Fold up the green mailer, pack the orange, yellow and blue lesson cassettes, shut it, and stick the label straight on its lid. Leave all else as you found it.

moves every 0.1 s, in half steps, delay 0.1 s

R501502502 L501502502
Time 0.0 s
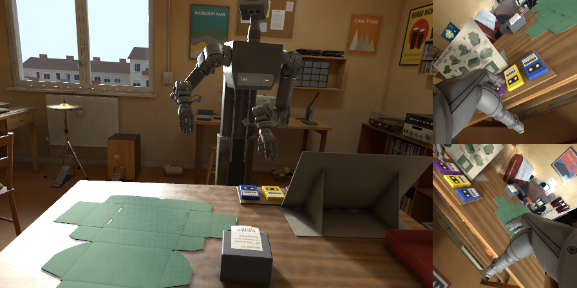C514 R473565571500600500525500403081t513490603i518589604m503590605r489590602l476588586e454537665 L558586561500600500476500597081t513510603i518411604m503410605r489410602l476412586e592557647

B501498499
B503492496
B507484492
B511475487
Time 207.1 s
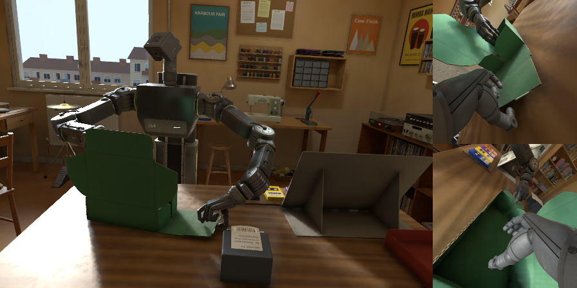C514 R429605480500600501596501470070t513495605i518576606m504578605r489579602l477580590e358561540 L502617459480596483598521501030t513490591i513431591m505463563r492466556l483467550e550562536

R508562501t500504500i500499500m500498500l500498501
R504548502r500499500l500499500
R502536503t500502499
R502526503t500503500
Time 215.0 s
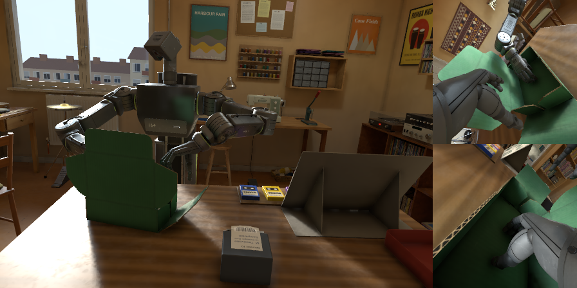C514 R430616481500600500595500470057t511504604i517574605m503575605r489577602l477578591e360566542 L472578467480597483598520500081t513509604i517412604m503419606r489421604l477427592e550544531

Lr501489498l500486495
Ll500494497
L508502501t500498501i500502501m500503500r500501499l500506503
L534506496t500492501i500507500m500510500r500510500l500507504
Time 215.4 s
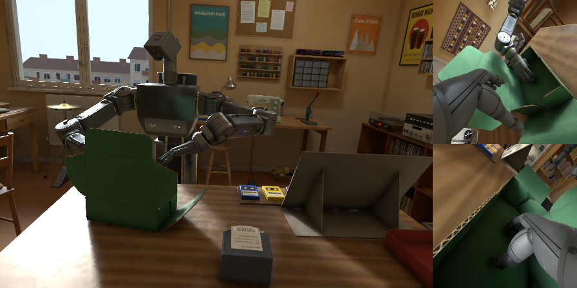C514 R430616481500600500595500470057t511504604i517574605m503575605r489577602l477578591e360566542 L472578467480597483598520500081t513510603i517414605m503411605r490411602l477414587e550544531

L566510485503500500500t500489501i500510500m500511500r500512500
L599516476504502502500t500488501i500510500m500511500r500510500l500504501
L620520471507502503500i500503500m500505500r500505500l500504501
L628522470505502504500i500504500m500505500r500503500e500508500
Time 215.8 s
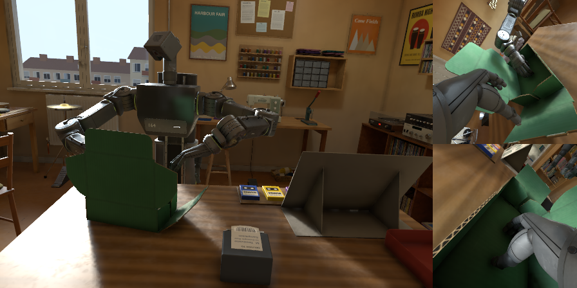C514 R430616481500600500595500470057t511504604i517574605m503575605r489577602l477578591e360566542 L486580463479597485598521500060t513497606i517425606m503424606r490425602l477425592e553546534

L631524470507502503500t500499499i500499500m500500499e492506496
L621542473507502503500t500498501i500505500m500504500e482512488
L603564476t500501500i500501500m500502500e472522481
L566592485504500502500t500500499e467534477
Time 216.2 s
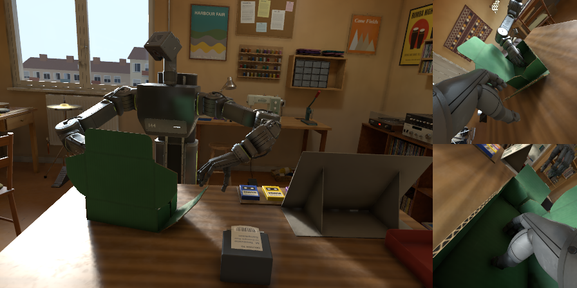C514 R430616481500600500595500470057t511504604i517574605m503575605r489577602l477578591e360567542 L506585458477597489597523499055t513495606i517428606m503427605r490427602l478428593e553547534

L530608494t500502499
L504606502t500500499
L493592505t500497500i500501500m500501500
L493560505t501485500i500507500m500504500
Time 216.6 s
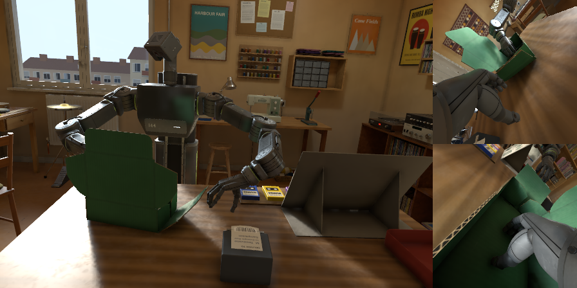C514 R430616481500600500595500470057t511504604i517574605m503575605r489577602l477578591e359567542 L509600457476597490597524500056t513496605i517427606m503427605r490427602l477428593e550553533

Lt500498500i500499500m500501500
Li500498500m500499500
hold
hold
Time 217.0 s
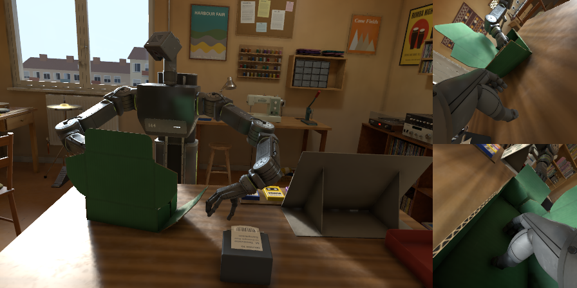C514 R430616481500600500595500470057t511504604i517574605m503575605r489577602l477578591e359567542 L509606458477597490597523500051t513492605i517428606m503429605r490427602l477428592e549556533

hold
Lt500501500
hold
L500500503
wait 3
L480488510501504512500
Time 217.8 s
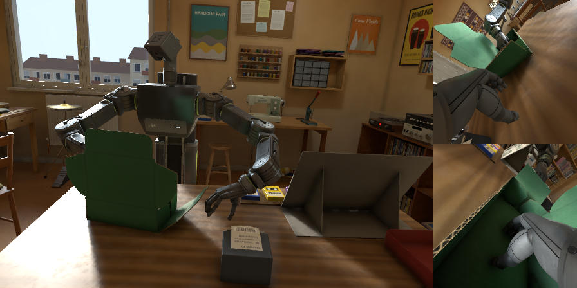C514 R430616481500600500595500470057t511504604i517574605m503575605r489577602l477578591e360567542 L508606458477597490597523500054t513494605i517427606m503428605r490427602l477428592e549556533

L457476516501508526500
L439468524502510538500
L431466527502512540500
L422464529503512542500e480522492
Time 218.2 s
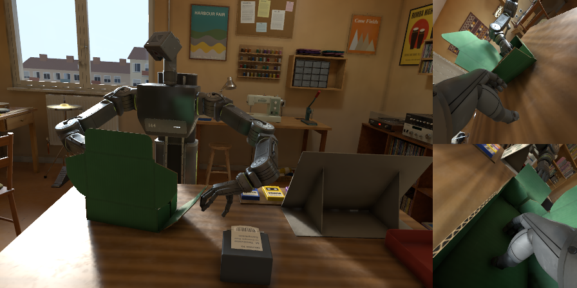C514 R430616481500600500595500470057t511504604i517574605m503575605r489577602l477578591e360567542 L502602459466594491594534497054t513494605i517427606m503428605r490427602l477428592e549557533

L410462529505514541500e472520485
L400468529504516537500e464520481
L397478532504516529500
L400490529505514524500m500499500
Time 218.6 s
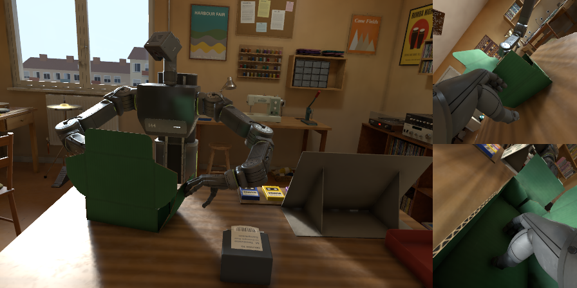C514 R430616481500600500595500470057t511504604i517574605m503575605r489577602l477578591e360567542 L485595465444582497582556490054t513494605i517427606m503428605r490427602l477428592e546561532

L411498527506512518500
L425504522504514512500
L438506520503514505500
L450508516503512500500i501497500
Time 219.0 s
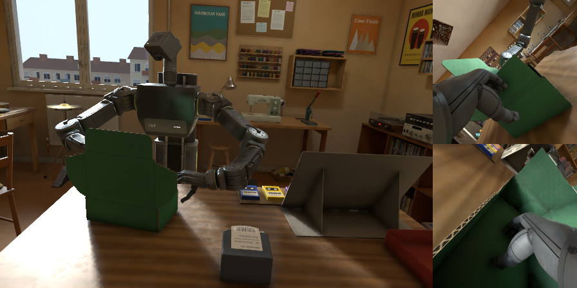C514 R430616481500600500595500470057t511504604i517573605m503574605r489577602l477578591e360567542 L471594468436577503576564486053t513494605i517430606m503427605r490427602l477427592e542565531

L462510512501508494500i501496499
L474510509498504484500
L485510506495500472500e489472481
L488510504493498463500
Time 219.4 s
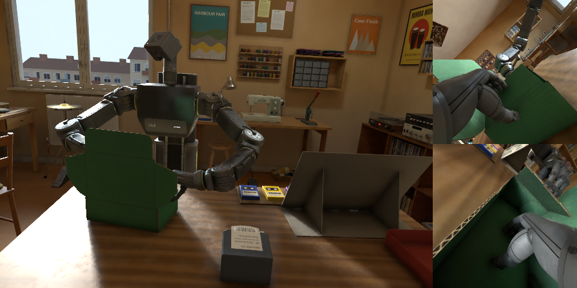C514 R430616481500600500595500470057t511504604i517573605m503574605r489577602l477578591e360567542 L464596471440579507578560482054t513494605i518427605m503428605r490427602l477427592e538564528

L491512504493498459500i500501501
L488512504493498456500
L488514504492498454500i500502500r500502500l500500499
L492516503490498455500t500493500i500505500m500502500r500507500l500504499
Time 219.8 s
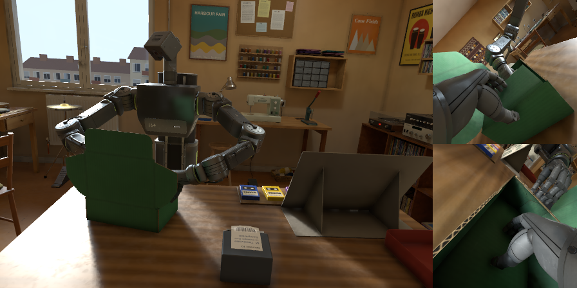C514 R430616481500600500595500470057t511504604i517573605m503574605r489577602l477578591e360566542 L462598471460592503590540481055t512495605i518427606m503428605r490427602l477427592e538557526

L494520502491498457500t500491500
L498526501491498460500i500504500l499503499
L501530502492498464500t501491500i500505500m500503500r500502500l499501499e471472477
Re502502499 L504534502494498475500t501490499i500506500m500504500r500502500l500502500
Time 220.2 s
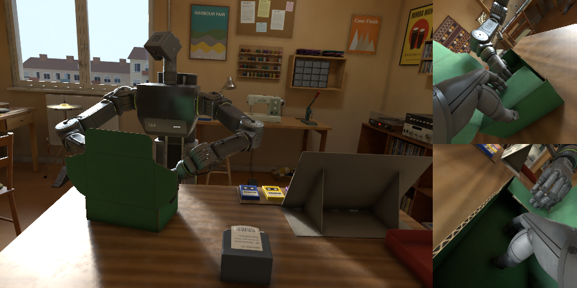C514 R430616481500600500595500470057t511504604i517573605m503574605r489577602l477578591e360566542 L462600471481598499596518480050t512492605i518430605m503429605r490433602l477432592e537553524

L507534500498498484500t501489499i500506500m500504500r500502500
L510532500500500493500t501488499i499507500m500505500r500503500l500503500
L510530500t501494500i499504500r500503500
L512526499
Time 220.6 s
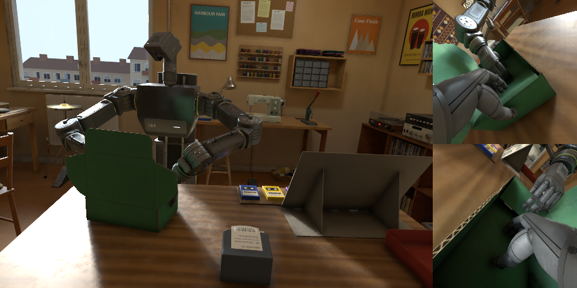C514 R430616481500600500595500470057t511504604i517574605m503575605r489577602l477578591e359566541 L463605471493600496598506481041t512486604i518433605m503432605r490435602l477434592e536551523

L512520499500500500500t500494499i500505499m500504499r500504500l500504500
Li500505499m500504500r500501500l500504500
Lt500495499i500506499r500501500l500504500
Lm500503500r500502500l500503500
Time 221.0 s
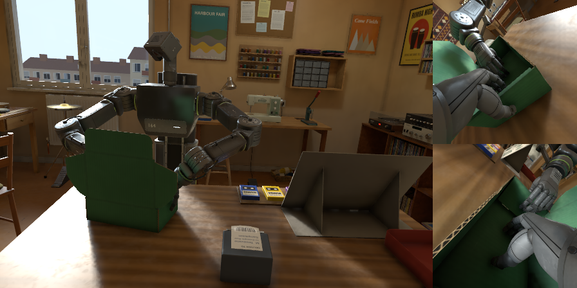C514 R430616481500600500595500470057t511504604i517574605m503575605r489577602l477578591e359566541 L464608470494600496598505481031t513481604i517438605m503437605r490438602l477439592e536552523

Lt500495500i500505500m500503500
Lt500494499i500506499m500503499l500502500
Lt500492499i500506499m500504499r500503499
Lt500491498i500507499m500504499l500502500
